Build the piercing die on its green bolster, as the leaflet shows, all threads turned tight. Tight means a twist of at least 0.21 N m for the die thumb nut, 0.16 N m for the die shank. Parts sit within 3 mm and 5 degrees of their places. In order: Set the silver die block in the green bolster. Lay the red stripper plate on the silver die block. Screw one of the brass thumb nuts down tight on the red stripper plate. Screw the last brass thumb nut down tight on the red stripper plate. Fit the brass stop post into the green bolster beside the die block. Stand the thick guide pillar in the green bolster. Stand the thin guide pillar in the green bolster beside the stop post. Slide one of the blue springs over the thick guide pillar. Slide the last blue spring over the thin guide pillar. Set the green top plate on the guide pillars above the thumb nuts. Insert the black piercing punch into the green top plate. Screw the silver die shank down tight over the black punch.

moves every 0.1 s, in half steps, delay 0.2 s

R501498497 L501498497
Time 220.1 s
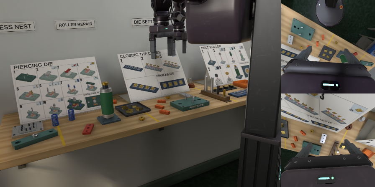C516 R557536591500600500564500577110e619433563 L524527494500600500436500423110e508402441

hold
R500496496e497504499 Le501506497
Re499510498 L500498496e501510490
Re500514496 Le500514484
Re500516496 Le501518481
Re501520493 Le505522479
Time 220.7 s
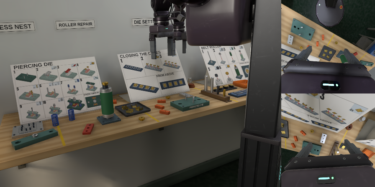C516 R557536591500600500564500577110e620435563 L524527494500600500436500423110e508403439

R501496497e501522493 Le504526475
Re500524491 Le503528473
Re500526491 Le505530472
Re500526491 Le504532475
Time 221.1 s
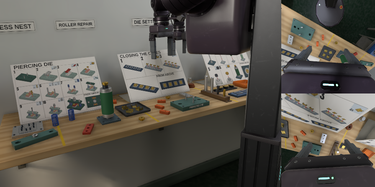C516 R557536591500600500564500577110e621440561 L524527494500600500436500423110e509408433

Re498524492 Le505532477
Re498524492 Le506530478
Re496522493 Le506530481
R501500497e496518493 L501500497e503526485
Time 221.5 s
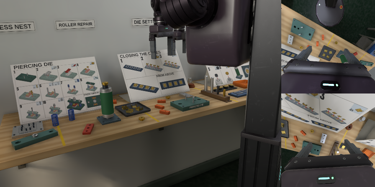C516 R557536591500600500564500577110e622446559 L524527494500600500436500423110e510415426

Re494516494 Le503522489
Re495512496 Le503518494
L501500497
hold
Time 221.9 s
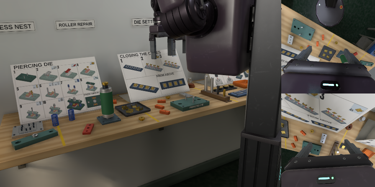C516 R557536591500600500564500577110e622449557 L524527494500600500436500423110e511420422

hold
hold
hold
L492506489500492500460e481510499
L480514479500482500460e459518495
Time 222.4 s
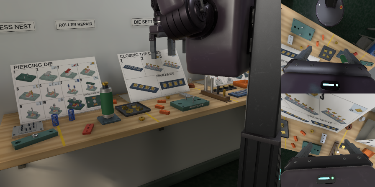C516 R557536591500600500564500577110e622449557 L524527494500600500436500423110e511420422

L460526465500466500460e431526490
L443536449500450500500e409538484
L430546438501438502460e399552473
L423550435501432502467e398564464
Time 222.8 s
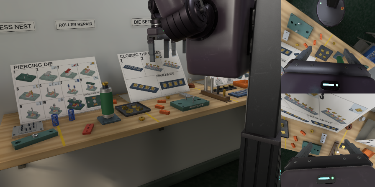C516 R557536591500600500564500577110e622450557 L518532489500600500452500412094e497426419

L423552435500432500500e406572458
L422552438498432501500e419576453
L417552448499428503500e427584451
L411552455499428503500e439586451
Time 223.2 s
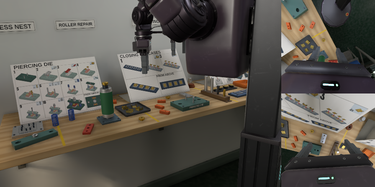C516 R557536591500600500564500577110e622450557 L501543476501600500501500400054e476441409

L407552467501428502500e452582458
L403554478501426502500e467566468
L402554488499428503500
L401552497499430503500e479548500
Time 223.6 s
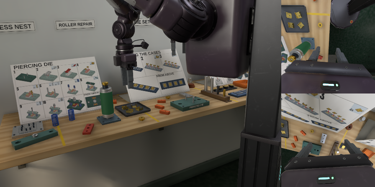C516 R557536591500600500564500577110e623450557 L481555467500600500553500415054e465459399

L399550507501430502500e478552505
L400550509501430502500
L403556510501432502500
L410562511501436502500e481552528
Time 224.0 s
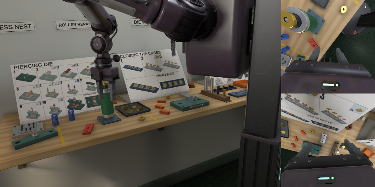C516 R557536591500600500564500577110e623450557 L459566467500600499589499455054e461469399

L436572508501450502500
L463578504501464502500
L482560505502478504500
L495536503504490503500
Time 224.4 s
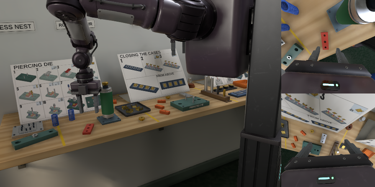C516 R557536591500600500564500577110e623450557 L443582468501600498600499496054e458480405

L501516502503496501500
hold
hold
hold
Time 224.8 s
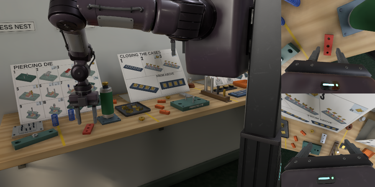C516 R557536591500600500564500577110e623450557 L442589468500600499600500504054e457483406

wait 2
L504496498
hold
L501498497
hold
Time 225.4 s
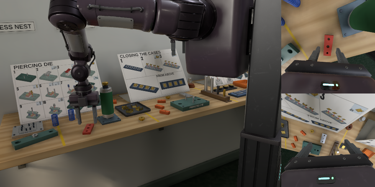C516 R557536591500600500564500577110e623450557 L442589468500600500600500504054e457482406

hold
L500514500
L500528500501502502500
L500534500e497532511
L500532500e497530506
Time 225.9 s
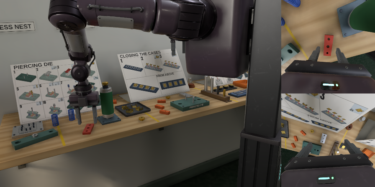C516 R557536591500600500564500577110e623450557 L442591468500600500600500503054e457484407

L501520497e498520505
Le499506503
hold
hold
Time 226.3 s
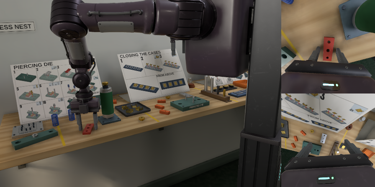C516 R557536591500600500564500577110e623450557 L441597469500600500600500503054e457488407

L501500497500500500460
L501500497500500500460
L502500499500500500460
L502498499500500500460
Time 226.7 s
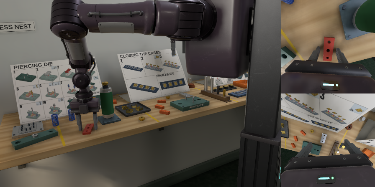C516 R557536591500600500564500577110e623450557 L441597469500600500600500503052e457488407

L501498497500500500463
L501498497
L501496497
L502486499
L504470498
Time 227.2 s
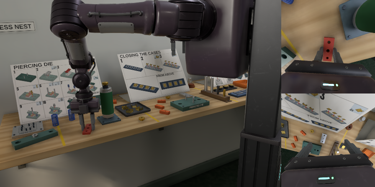C516 R557536591500600500564500577110e623450557 L441597469500600500600500503031e457488407

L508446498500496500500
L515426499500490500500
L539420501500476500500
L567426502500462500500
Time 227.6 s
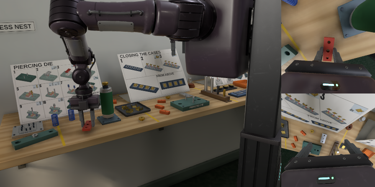C516 R557536591500600500564500577110e623450557 L442588469500600500600500505031e458484403

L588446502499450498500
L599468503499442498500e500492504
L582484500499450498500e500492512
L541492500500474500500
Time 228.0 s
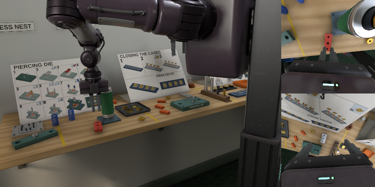C516 R557536591500600500564500577110e623450557 L458575469500600500593500536000e458481400

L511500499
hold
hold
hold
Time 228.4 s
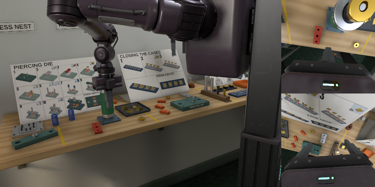C516 R557536591500600500564500577110e622450557 L466573470499600500586501551000e458480401

L492504498500502500540
L479512495500506500540
L459526493500512500540
L443538492500518500540
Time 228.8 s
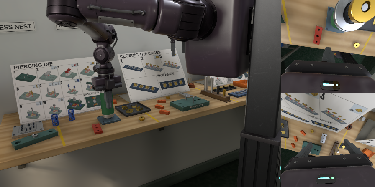C516 R557536591500600500564500577110e623450557 L464574470500600500586500550000e458481401

L443548492500520500540
L453552494502516499536
L475544496503510501500
L494530497501506502500
